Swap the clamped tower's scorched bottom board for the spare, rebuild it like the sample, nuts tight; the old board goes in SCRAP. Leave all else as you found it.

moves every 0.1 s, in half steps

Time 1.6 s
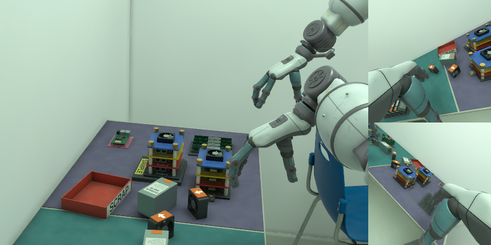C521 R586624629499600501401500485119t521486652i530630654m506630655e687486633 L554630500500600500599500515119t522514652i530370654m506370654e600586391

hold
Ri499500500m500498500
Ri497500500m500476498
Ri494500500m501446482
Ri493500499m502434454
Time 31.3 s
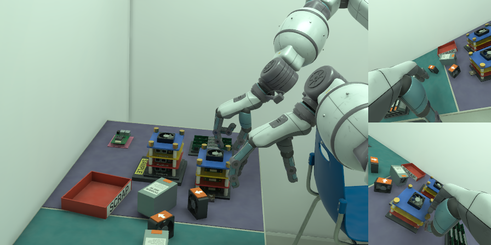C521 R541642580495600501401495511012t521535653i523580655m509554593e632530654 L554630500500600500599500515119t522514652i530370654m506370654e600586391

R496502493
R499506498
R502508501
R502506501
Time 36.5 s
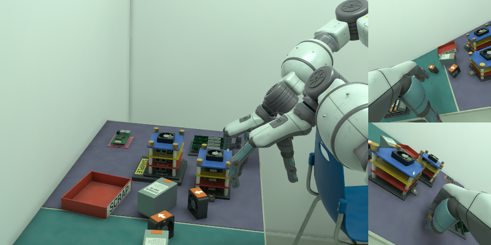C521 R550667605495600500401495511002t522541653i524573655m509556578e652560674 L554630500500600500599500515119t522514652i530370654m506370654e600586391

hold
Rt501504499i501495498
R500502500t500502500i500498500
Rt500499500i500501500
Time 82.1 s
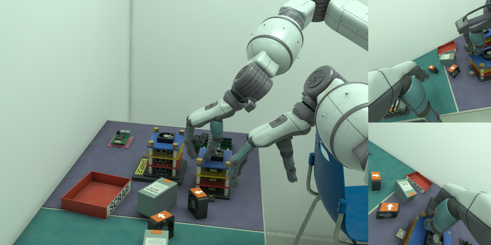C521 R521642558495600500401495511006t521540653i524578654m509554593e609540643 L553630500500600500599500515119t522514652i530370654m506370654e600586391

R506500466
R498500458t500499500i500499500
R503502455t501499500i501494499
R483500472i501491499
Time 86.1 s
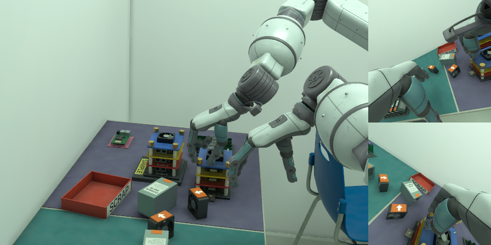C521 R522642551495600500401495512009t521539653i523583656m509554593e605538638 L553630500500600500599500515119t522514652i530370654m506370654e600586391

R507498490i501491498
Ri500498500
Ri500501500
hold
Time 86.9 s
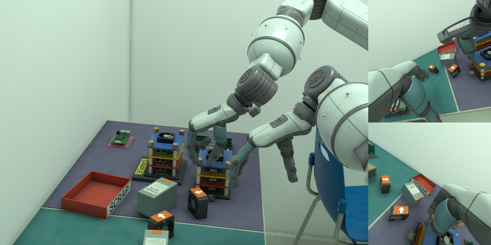C521 R519642550495600500401495511007t521538653i524578654m509554593e603538635 L554630500500600500599500515119t522514652i530370654m506370654e600586391

R477502527
R494500540
R493500550t498502500
R507500540t496506499
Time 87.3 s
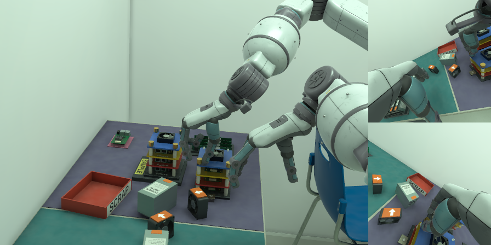C521 R516642556495600501401495511014t523531654i524578654m509554593e606539639 L554630499500600500599500515119t522514652i530370654m506370654e600586390

R542500513t497509498
R548500485t500503499
R519500470
R497500462
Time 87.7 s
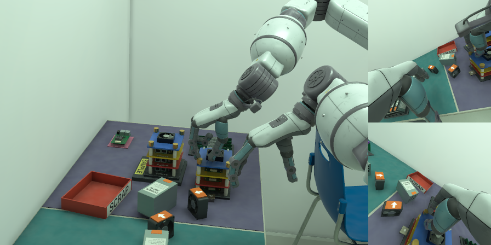C521 R522642557494600500401494512007t521540653i523579655m509554593e608539642 L554630500500600500599500515119t522514652i530370654m506370654e600586391

R501500454t500499501
R494502463i501492499
R470500483i501491499
R460498509i500497500
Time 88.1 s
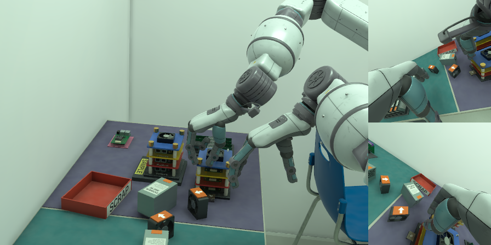C521 R519642549495600501401495511007t521538654i524577655m509554593e603538635 L554630499500600500599500515119t522514652i530370654m506370654e600586391

R479500529i500501500
R494502542
R491500550t498501499
R505500539t495505498
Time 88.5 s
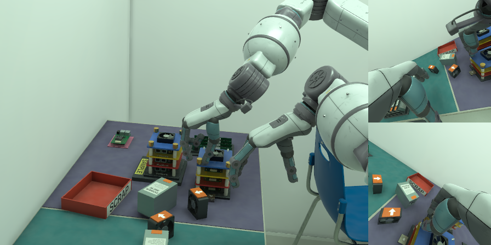C521 R516642556495600500401495511014t523532655i524577655m509554593e606539639 L554630499500600500599500515119t522514652i530370654m506370654e600586390

R540500512t497509497e525508528
R548502485t500503499e512504514
R519500470e489498488
R497500462t500499501
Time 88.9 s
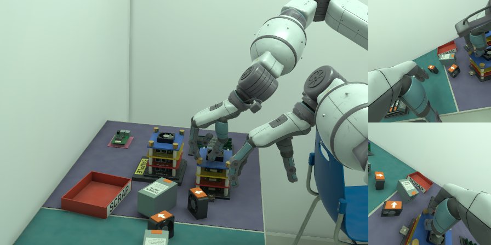C521 R522642556494600500401494512007t521540652i523581655m509554593e608540642 L554630500500600500599500515119t522514652i530370654m506370654e600586391

R502500452
R495502461i501493499
R469500485i501491499
R459498511i500497500
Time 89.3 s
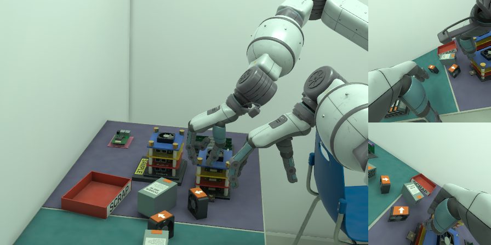C521 R519642549495600501401495511006t521539653i524577655m509554593e603538635 L554630499500600500599500515119t522514652i530370654m506370654e600586390

R479500529i500501500
R494502542i500501500
R490500549i500501500
R503500538
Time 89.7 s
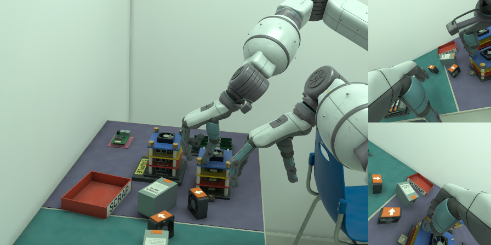C521 R516642555495600500401495511012t523533655i524577655m509554593e606540639 L554630499500600500599500515119t522514652i530370654m506370654e600586390

R541500510t499507498
R551500484t500502499
R519498470
R499500462
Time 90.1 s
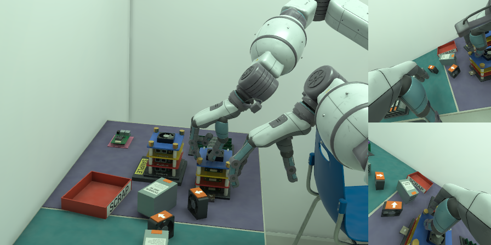C521 R522642556494600500401494512008t521539653i523581656m509554593e608539642 L554630500500600500599500515119t522514652i530370654m506370654e600586391

R503502455
R511502464t500499501i501493499
R510500482i501492498
Ri500497499
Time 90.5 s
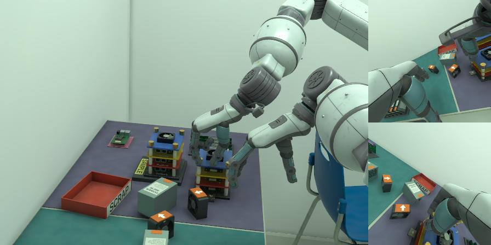C521 R523642549495600501401495511007t521538653i524577655m509554593e604538637 L554630499500600500599500515119t522514652i530370654m506370654e600586390

Ri500501500
hold
hold
R468500501t501499499i500502500
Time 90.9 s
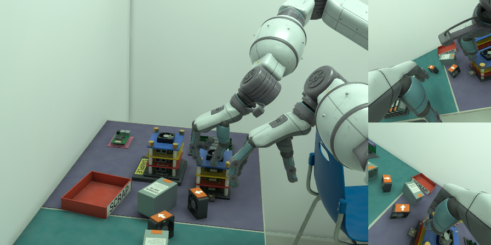C521 R523642549495600500401495511007t521538654i524578655m509554593e604538637 L554630500500600500599500515119t522514652i530370654m506370654e600586391

R443500508t500497499i499503500
R458502521t500497500
R487502536
R497500545i500501500
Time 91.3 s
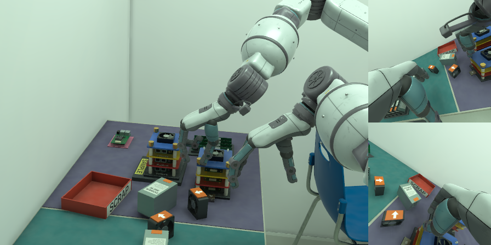C521 R515642553495600500401495511015t524532654i523580655m509554593e604538636 L553630499500600500599500515119t522514652i530370654m506370654e600586390

R496500547t497504499
R528500525
R562502495t500504499
R547500474e503502503
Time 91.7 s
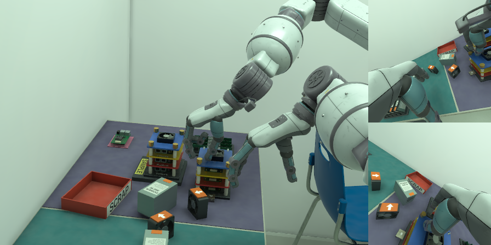C521 R521642558495600500401495511011t522536653i523581655m509554593e609540643 L553630500500600500599500515119t522514652i530370654m506370654e600586391

R508498465t500499500e481498480
R497500460
R501502456i501494499
R476502474i501492499
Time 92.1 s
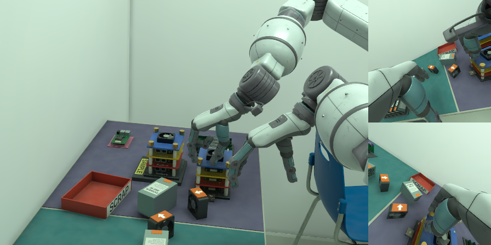C521 R522642550495600500401495511013t521535653i523584655m509554593e605539638 L553630500500600500599500515119t522514652i530370654m506370654e600586391

R448500499i501494499
R458500521i500499500
R485500535i500501500
R498500548
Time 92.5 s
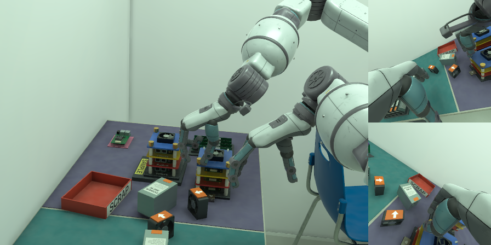C521 R515642552495600501401495511012t523534653i523579655m509554593e604539637 L554630499500600500599500515119t522514652i530370654m506370654e600586391

R497500551t497504500
R506502535t497507499
R521502508
R523502486t498500500
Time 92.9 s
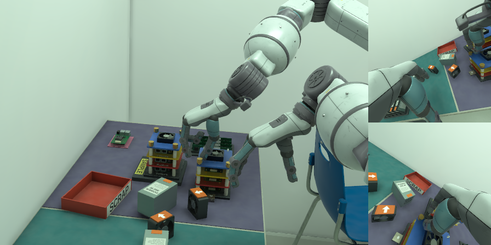C521 R517642560495600500401495511007t523539653i523580655m509554593e608540642 L554630500500600500599500515119t522514652i530370654m506370654e600586391

R518502476
R507502475t499496500
R498500479t500498500
R496502486
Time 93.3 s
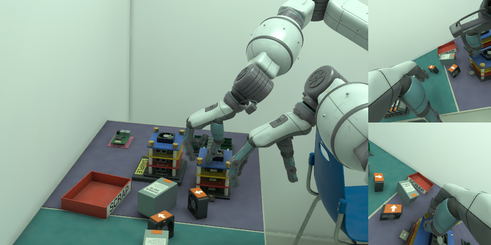C521 R519642555495600500401495512011t521535653i523580655m509554593e606539640 L554630500500600500599500515119t522514652i530370654m506370654e600586391

R496502493
R499504498
hold
hold
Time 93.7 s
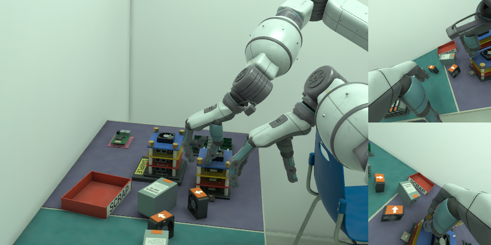C521 R518643554495600500401495511011t521535653i523580655m509554593e605539639 L554630500500600500599500515119t522514652i530370654m506370654e600586391

R500504500
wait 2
R500502500t500503500i500497500
R500500500t500505500i500496500
Ri500496500
Rt500504500i500496500
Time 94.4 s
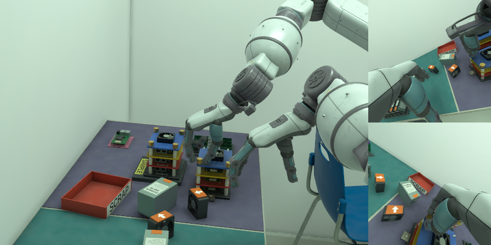C521 R518643554495600500401495511006t521539653i523577655m509554593e605539639 L554630500500600500599500515119t522514652i530370654m506370654e600586391

Rt500504500i500496500
Rt500504500i500495500
Rt501500500i500499500
R500500500500498500500t501505498i501494498m500500498
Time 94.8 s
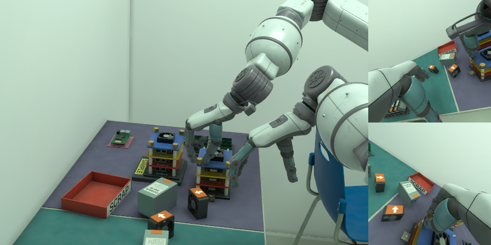C521 R518643554495600500401495511002t521541653i524574655m509554593e605539639 L554630500500600500599500515119t522514652i530370654m506370654e600586391

R500498500500484500500t501511496i502489496m500499496
R500496500500470500500t502516495i503485495
R501494502500478500500m500500496
R501494502500492500500m500500496
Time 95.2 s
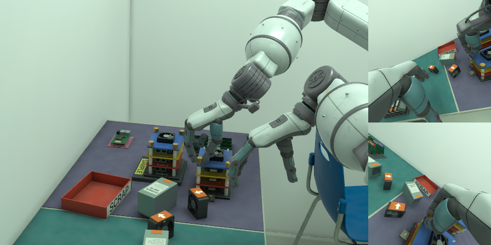C521 R519642554495600500400495497000t521543652i525572655m509553589e608540641 L554630500500600500599500515119t522514652i530370654m506370654e600586391

Rm500500496
Rm500500496
hold
R500500500m500500496
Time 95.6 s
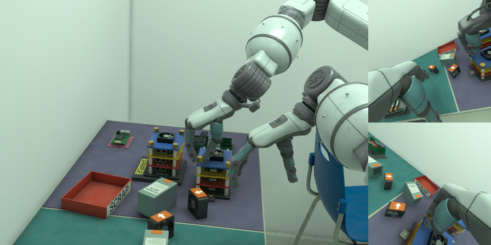C521 R519642554495600500400495497000t521543653i525572655m509554584e608540642 L554630500500600500599500515119t522514652i530370654m506370654e600586391

hold
Rm500501497
hold
R502500501
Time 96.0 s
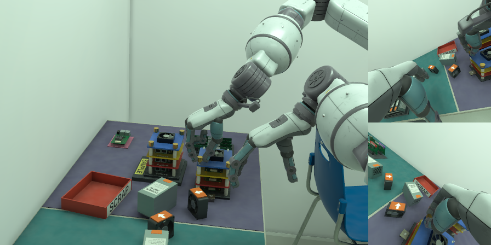C521 R519642554495600500400495497000t521543653i525572655m509555580e608540642 L554630500500600500599500515119t522514652i530370654m506370654e600586391

Rm500501498
hold
hold
R500496500t502512497i501488496
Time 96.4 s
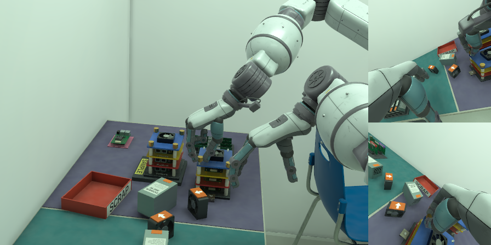C521 R519642554495600500400495497001t521543653i525572655m509555578e608540642 L554630500500600500599500515119t522514652i530370654m506370654e600586391

R500492500t502510497i500490496
R500482500t502509498i500491497
R503476503t502508498i501493498
R514476517t502507498
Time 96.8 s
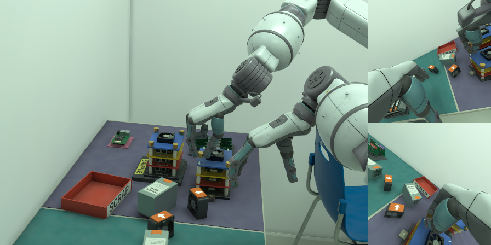C521 R519638555495600500400495497001t522542653i524573655m509555578e610538642 L554630500500600500599500515119t522514652i530370654m506370654e600586391

R525480535t501507498i501493498
R538488555500504500500i501493498
R550494569498508499500t501506498
R558500580500510500500i501494498
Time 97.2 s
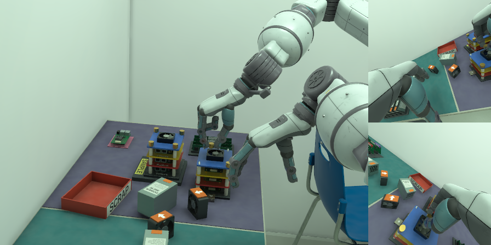C521 R528636567494600500400494501002t522542653i524573655m509555578e621541653 L554630500500600500599500515119t522514652i530370654m506370654e600586391

R561502583500510500500
R560504585501510498500e596572577
R560506585501510498500e600590571
R560514580501510498500e598610563
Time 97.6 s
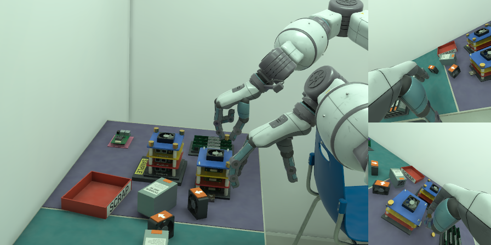C521 R541636585494600500400494508002t522542653i524573654m509555578e642557669 L554630500500600500599500515119t522514652i530370654m506370654e600586390

R554524572502508499500t500506499
R542540556502506499500
R528554538
R513570519
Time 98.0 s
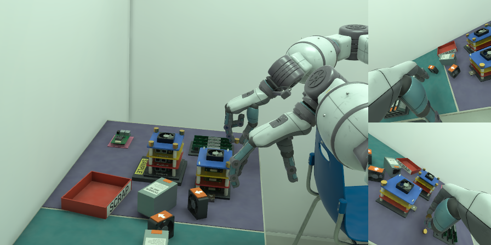C521 R549646596494600500401494511002t522542653i524573654m509555578e658580677 L554630500500600500599500515119t522514652i530370654m506370654e600586390

R504580507
R499578502
R500572500
R500558500
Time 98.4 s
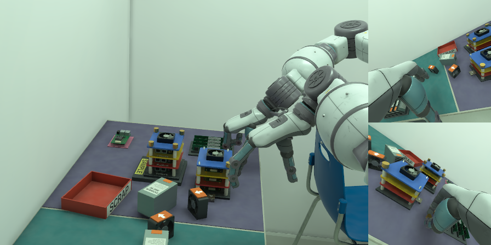C521 R549662597495600501401495511002t522542653i524573654m509555578e655577676 L554630500500600500599500515119t522514652i530370654m506370654e600586391

R502544501
R502528501
R500518500
hold
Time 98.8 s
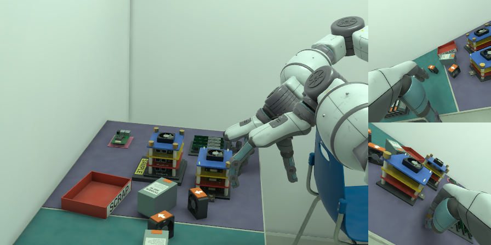C521 R549667597495600501401495511002t521542653i524573654m509555578e651575675 L554630500500600500599500515119t522514652i530370654m506370654e600586391

hold
hold
Rt501503499i500497499
Rt501500500i500500501
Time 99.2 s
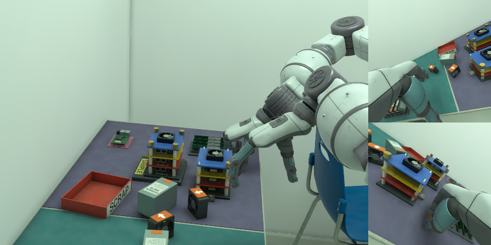C521 R549667596495600501401495511002t521542653i524573654m509555578e651575675 L554630500500600500599500515119t522514652i530370654m506370654e600586391

R499500502t500499500i500501500
hold
Rt500499500i500500499
R502496501t500498500i500501500
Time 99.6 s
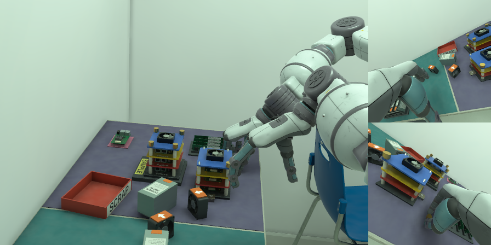C521 R549667597495600501401495511004t521541653i524575654m509555578e651575675 L554630500500600500599500515119t522514652i530370654m506370654e600586391

R502484501t500494500i499505500m500500501
R500466500t500494500i499506500m500500502
R499444498m500499509
R501428498m500499506
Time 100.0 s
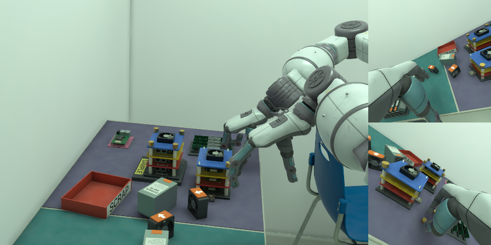C521 R549658597495600501401495511012t521535653i523581655m509554584e655578676 L554630500500600500599500515119t522514652i530370654m506370654e600586391

R501416498m500497506
R499416498m500498505
R494426484
R491440466500502500500e466438490
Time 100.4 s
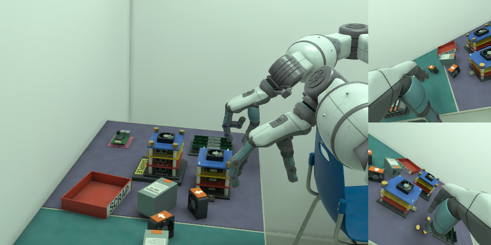C521 R549642594494600500401494512012t521534653i523581655m509552590e658579677 L554630500500600500599500515119t522514652i530370654m506370654e600586391

R487460446501510498500m499501502e431406473
R483476430501520498500e406396459
R478486418500526500500m500501502e385396439
R477494416500528500500m500501502e381402425
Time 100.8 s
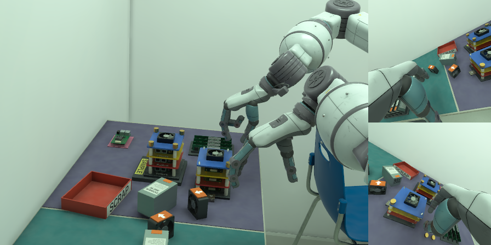C521 R545637579495600501404495526012t521534653i523581655m509553592e639559669 L554630500500600500599500515119t522514652i530370654m506370654e600586391

R478498414502528501500m500501502e377408409
R479500410502530501500m500501501
R481504409500528500500
R482512420500524500500
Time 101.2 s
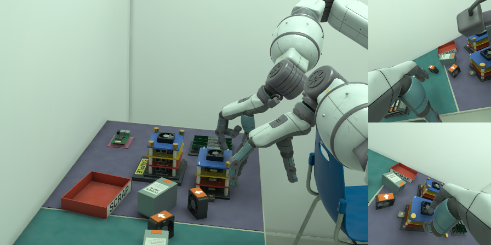C521 R541638560495600502411495546013t521534653i523581655m509554593e613541647 L554630499500600500599500515119t522514652i530370654m506370654e600586391

R485518437500516500500
R491524460500508500500
R494524479
R498518491
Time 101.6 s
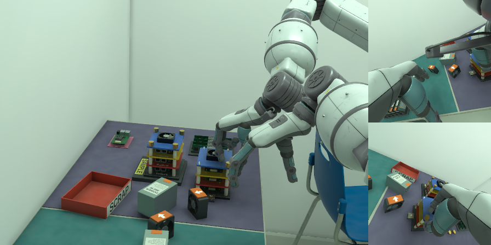C521 R539642552496600503414495551013t521534653i523581655m509554593e602539634 L554630500500600500599500515119t522514652i530370654m506370654e600586391

R501510498
hold
R500502500
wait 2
Rt500502500i500499500
Rt500505500i500496500
